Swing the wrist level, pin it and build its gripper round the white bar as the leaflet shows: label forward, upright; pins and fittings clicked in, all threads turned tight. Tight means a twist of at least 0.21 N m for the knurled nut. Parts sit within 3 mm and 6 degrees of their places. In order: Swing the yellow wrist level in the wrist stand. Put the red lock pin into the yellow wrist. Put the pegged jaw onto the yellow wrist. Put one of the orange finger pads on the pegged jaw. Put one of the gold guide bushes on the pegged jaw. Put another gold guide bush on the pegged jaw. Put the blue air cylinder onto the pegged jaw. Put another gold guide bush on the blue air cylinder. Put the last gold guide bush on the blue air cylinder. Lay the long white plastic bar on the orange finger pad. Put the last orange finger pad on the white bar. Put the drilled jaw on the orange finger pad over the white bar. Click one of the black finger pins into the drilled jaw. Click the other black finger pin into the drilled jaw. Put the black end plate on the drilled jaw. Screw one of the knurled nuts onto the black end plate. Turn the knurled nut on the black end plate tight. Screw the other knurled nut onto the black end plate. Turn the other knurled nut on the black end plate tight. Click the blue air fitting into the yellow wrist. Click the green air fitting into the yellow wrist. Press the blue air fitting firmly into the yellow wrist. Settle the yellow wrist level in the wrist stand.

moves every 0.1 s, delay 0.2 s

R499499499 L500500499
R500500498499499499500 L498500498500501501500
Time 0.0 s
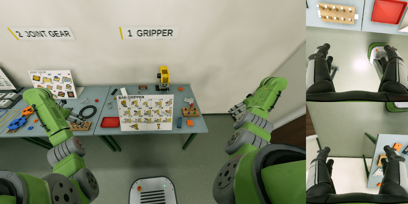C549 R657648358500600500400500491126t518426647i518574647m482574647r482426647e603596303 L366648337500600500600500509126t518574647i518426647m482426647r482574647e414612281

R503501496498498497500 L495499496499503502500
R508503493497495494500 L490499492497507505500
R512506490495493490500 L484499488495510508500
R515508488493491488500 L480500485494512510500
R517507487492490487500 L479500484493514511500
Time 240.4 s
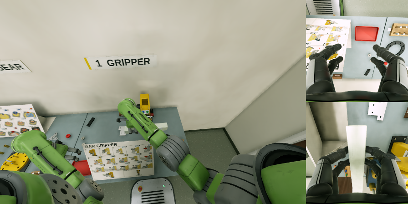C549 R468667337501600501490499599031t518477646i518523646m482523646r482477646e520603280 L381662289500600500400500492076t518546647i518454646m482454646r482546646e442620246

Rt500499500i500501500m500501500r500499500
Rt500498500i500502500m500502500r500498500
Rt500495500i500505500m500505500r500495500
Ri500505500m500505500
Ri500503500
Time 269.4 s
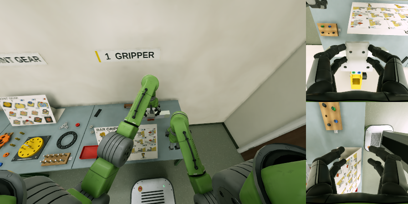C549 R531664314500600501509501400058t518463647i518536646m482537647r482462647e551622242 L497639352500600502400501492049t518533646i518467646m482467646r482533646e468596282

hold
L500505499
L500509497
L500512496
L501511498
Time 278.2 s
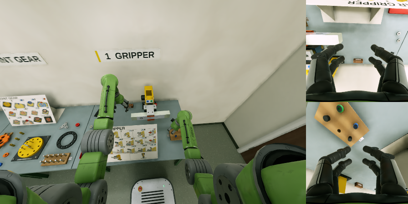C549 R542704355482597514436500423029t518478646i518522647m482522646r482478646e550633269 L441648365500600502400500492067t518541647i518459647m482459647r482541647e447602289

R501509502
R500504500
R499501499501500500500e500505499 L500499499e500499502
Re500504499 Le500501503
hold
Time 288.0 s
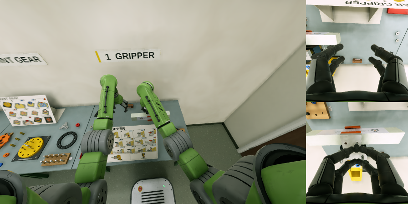C549 R491652370501597525400503493008t518487645i518511645m482504646r482494646e527610288 L440649365499600502400499492067t518541647i518459647m482459647r482541647e446603288

R500505498
R501505498
R501504499
R501502499
hold
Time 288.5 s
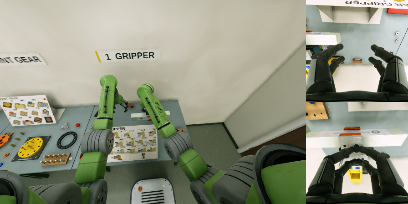C549 R491655370501597525400503493008t518487645i518511645m482504646r482494646e527612288 L440649365499600502400499492067t518541647i518459647m482459647r482541647e446603288

hold
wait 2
Rt500512495i500483493m500482491r500517491
Rt499500500i500499500m500499500r500501500
Rt500499500i500501500m500501500r500499500
Rt500499500i500501500r500499500
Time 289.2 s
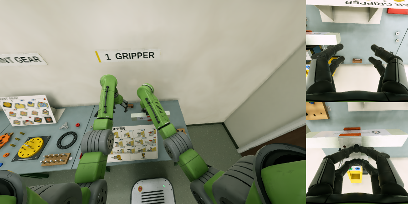C549 R491656370501597525400503493009t518487646i518512646m482504646r482494646e527612288 L440649365499600502400499492067t518541647i518459647m482459647r482541647e446603288

Rt501499499i500501499m500501499r500499499
Rt500498499i500502499m500502499r500498499
Rt500493500i500506500m500510500r500490500
Ri500506501m500512501
Rt500497501i500503501m500510501r500492501
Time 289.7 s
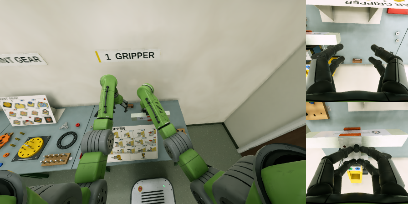C549 R491656370501597525400503493015t518483645i518515645m482507646r482490646e527612288 L440649365499600502400499492067t518541647i518459647m482459647r482541647e446603288

Rt500501501i500501501
R501497499t500502501
R501494498501500500500m500501500
R501492497
R501492496502500500500
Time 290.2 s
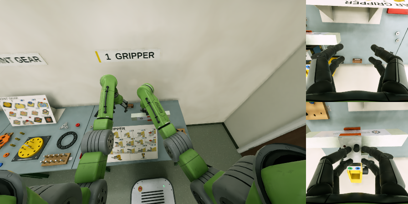C549 R491655370501597525400503493024t518480647i518519647m482519647r482481646e527612288 L440649365499600502400499492067t518541647i518459647m482459647r482541647e446603288

R501493497
hold
hold
hold
Rt501506500i500495500m500495500r500505500
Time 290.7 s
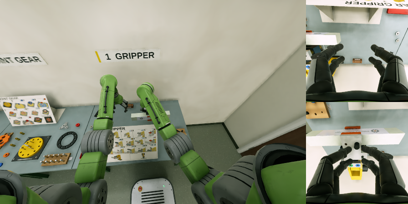C549 R491652370501596527400503493023t518480647i518519647m482519647r482481646e527612287 L440649365499600502400499492067t518541647i518459647m482459647r482541647e446603289

hold
Rt500506500i500495500m500494500r500505500
Rt500506500i500495500m500494500r500505500
Rt500506500i500495500m500494500r500505500
Rt500506500i500495500m500494500r500505500
Rt500506500i500494500m500494500r500505500
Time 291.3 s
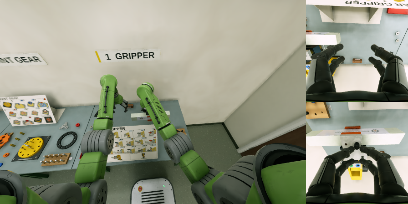C549 R491652369501596527400503493010t518488647i518514647m482513647r482487647e527612287 L440649365499600502400499492067t518541647i518459647m482459647r482541647e446603288

Ri500494500m500495500r500505500
R501501499t500502499i500497499m500497499r500502499
R501503499t500507496i500490495m500490495r500509496
R501505499i500490495
R501507499t500508496i500488495m500490495r500510496
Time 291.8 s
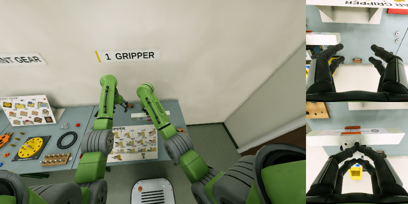C549 R491652370501596527400503493000t519494647i518508648m482506647r482492647e527611287 L440649365499600502400499492067t518541647i518459647m482459647r482541647e446603289

R501509499t500509496i500487494m500489495r500511495
R501510499t500510495i500486493m500488494r500512494
R501510499t500511495i500484493m500486493r500513494
R501511499t500512494i500483492m500485492r500514493
R501511500t500513494i500482491m500484491r500516492
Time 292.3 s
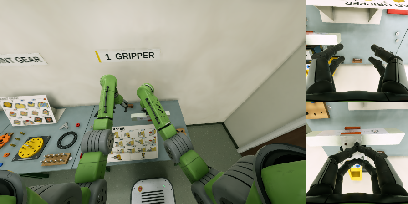C549 R491654370501596528400503493000t519494647i518509647m482505646r482493646e527612288 L440649366499600502400499492067t518541647i518459647m482459647r482541647e446603289

R501511500t500514494i500480491m500483491r500517492
Rt500515493i500479490m500482490r500518491
Ri500478489m500481490r500519490
R501509500t500516492i500477488m500480489r500520489
R501505499t500517491i500476487m500478488r500521488
R501501499t500514493i500479489m500482490r500518490
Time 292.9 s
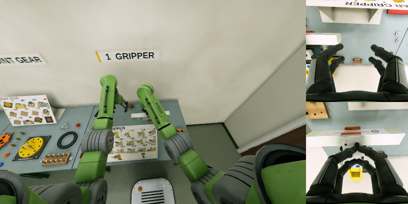C549 R491654371501596527400503493000t519494646i518509647m482504646r482494646e527612288 L440649366499600502400499492067t518541647i518459647m482459647r482541647e446603290

R501497499t500503497i500491495m500495496r500505496
R501495499t500489500i500507499m500511500r500491500
Rt500485500i500512500m500516501r500485501
R501499498t500486501i500514502r500487502
R501503498i500508501
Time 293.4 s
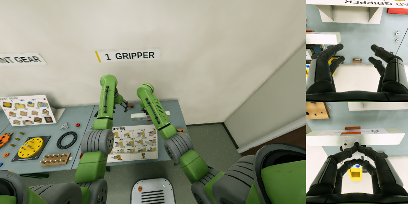C549 R491653369501596527400503493000t519492645i518508645m482506645r482492645e527612287 L440649365499600502400499492067t518541647i518459647m482459647r482541647e447603288

R500506499t500498500
R500507499
R500506499
R501506499
R501505499
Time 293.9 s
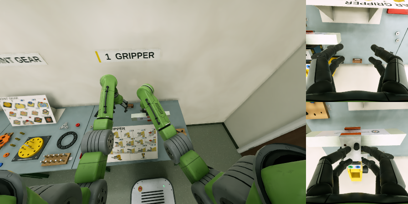C549 R491655370501596527400503493026t519479646i518521647m482520647r482480647e527613287 L440649365499600502400499492067t518541647i518459647m482459647r482541647e446603289

hold
hold
Rt500502500i500497500m500497500r500503500
Rt500504500i500495500m500495500r500505500
Rt500504500i500495500m500495500r500505500
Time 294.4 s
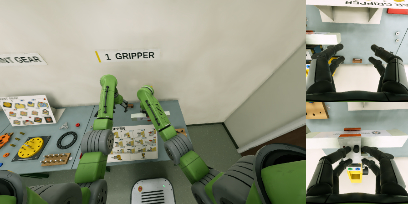C549 R491657370501596527400503493026t519479646i518521647m482520647r482480647e527613286 L440649365499600502400499492067t518541647i518459647m482459647r482541647e446603288

Rt500504500i500495500m500495500r500505500
Rt500504500i500495500m500495500r500505500
Rt500504500i500495500m500495500r500505500
Rt500499500i500495500m500494500r500505500
Rt500499500i500499500m500494500r500506500
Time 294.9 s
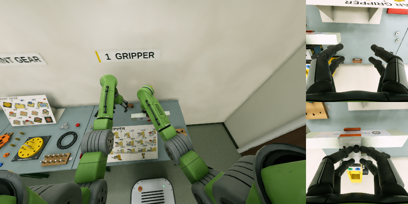C549 R491657370501596527400503493013t519485647i518514647m482513647r482487647e527613286 L440649365499600502400499492067t518541647i518459647m482459647r482541647e446603288

Rm500494500r500506500
R501500499t500501500i500497499m500498499r500501499
Rt500514494i500479490m500482490r500518490
Rt500526486i500463476m500466476r500533476
Rt500534479i500454464m500458465r500542465
R501497499t500532480r500541467
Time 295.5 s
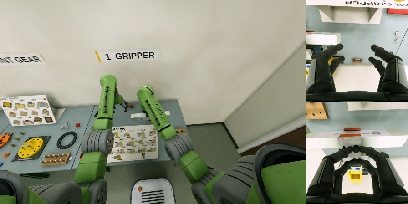C549 R491657370501596527400503493011t519485646i518512647m482506646r482494646e528613286 L440649365499600502400499492067t518541647i518459647m482459647r482541647e446603288

R501496499t500531481i500453463
R501497499t500530482i500454464m500460467
Ri500455465
hold
hold
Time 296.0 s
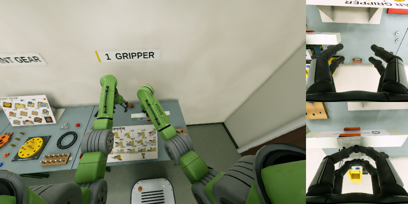C549 R491656369501596527400503493007t519488645i518511646m482504645r482495645e527613286 L440649365499600502400499492067t518541647i518459647m482459647r482541647e446603288

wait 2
R501501499
R501502499
R501502499t500523488i500463476m500467477r500532478
Rt500508497i500486494m500488494r500512494
Rt500499500i500501500m500501500r500500501
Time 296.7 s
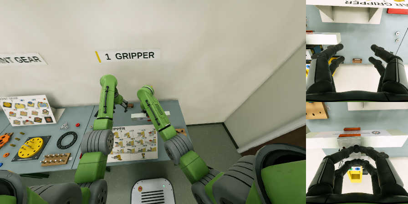C549 R491657370501596527400503493007t519488645i518511646m482504645r482495645e527613286 L440649365499600502400499492067t518541647i518459647m482459647r482541647e446603288

Rr500499500
Rt500500499i500502500m500501499r500499499
Rt500499499i500503500m500501499r500498499
Rt500495500i500508501m500506500r500493500
Rt500492500i500509500m500511501r500489501
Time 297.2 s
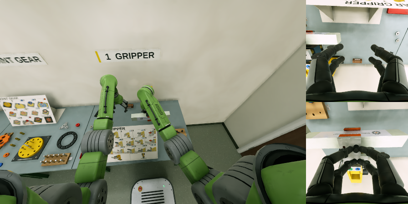C549 R491657370501596527400503493012t519484646i518512646m482507645r482493645e527613286 L440649365499600502400499492067t518541647i518459647m482459647r482541647e446603289

Rt500493501i500506500m500511501r500490501
Ri500502500m500508501r500493501
Rt500499501
hold
hold
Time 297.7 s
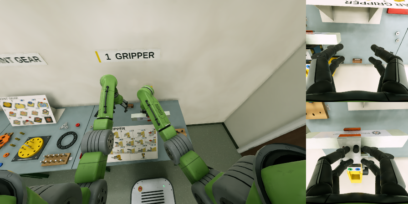C549 R491657370501596527400503493029t519476646i518521646m482518646r482482646e527613286 L440649365499600502400499492067t518541647i518459647m482459647r482541647e446603288

R501492498
R502485498
R510479497500501500500t500501500
R521479497500503500500t500503500
R537486496500506500500t500503500
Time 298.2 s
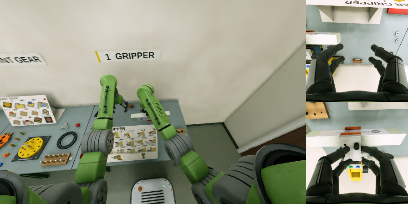C549 R492653369501596527400503493029t519476647i518520646m482520646r482480646e527612286 L440649365499600502400499492067t518541647i518459647m482459647r482541647e446603288

R549495495500508500500t499500500i500502500m500503500r500497500
R555499494500509500500t500499500
R555500495499509500500t500499500m500502500
R554503495499510500500
R553507495500510500500e517509491
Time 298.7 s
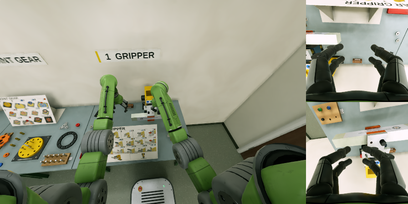C549 R514649367504596527400502505028t518478647i518522647m482522646r482478646e536613282 L440649365499600502400499492067t518541647i518459647m482459647r482541647e446603289

R552514495500510500500e516512490
R549520495500511500500e514513492 Le500500502
R545527496500511500500
R541534496500511500500
R535541496500510500500
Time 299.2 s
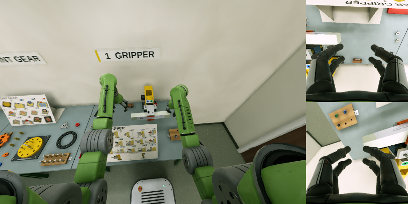C549 R541654365508596526403501524029t519478647i518522647m482522646r482477646e545616276 L440647365499600502400499492067t518541647i518459647m482459647r482541647e446601289

R529545497500510500500
R525547497500510500500
R522548497501509500500
R521550497501509500500
R521550497501509499500
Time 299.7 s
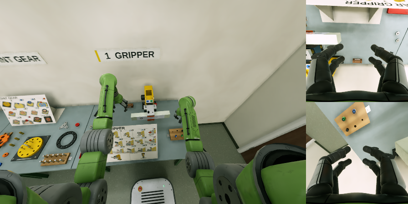C549 R558677364511597523409500542029t519478647i518522647m482522646r482477646e549623273 L440647365499600502400499492067t518541647i518459647m482459647r482541647e446601289

R521548497501509499500
R519546498501508500500
R515537498501506500500
R509526498501504500500
R504517498501503500500
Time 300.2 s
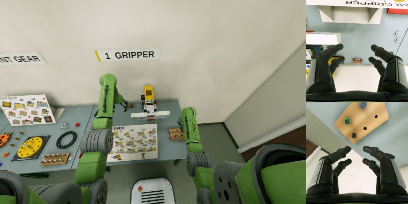C549 R569703363514597521417500555029t519478647i518522647m482522646r482477646e551630274 L440647365499600502400499492067t518541647i518459647m482459647r482541647e446601289

R501510499
R500505499
hold
hold
hold
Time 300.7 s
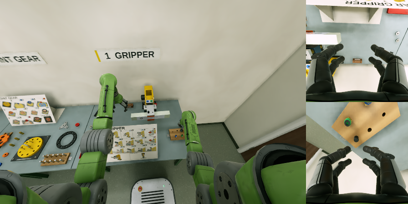C549 R571710363515597521419500558029t519478647i518522647m482522646r482477646e552632275 L440647365499600502400499492067t518541647i518459647m482459647r482541647e446601289

hold
hold
R499499499
hold
R499499499
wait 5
R500504499
R500509498
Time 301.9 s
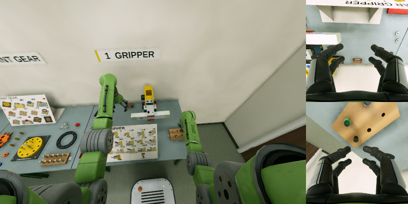C549 R571710363515597521419500558029t519478647i518522647m482522646r482477646e552632275 L440647365499600502400499492067t518541647i518459647m482459647r482541647e446601289

R500515498
R501517498t500503500i500497500m500498500r500502500
R501517498t500505500i500495500m500496500r500504500
R500514499t500505500m500496500r500504500
R499510499500500500500t500505500i500495500m500496500r500504500
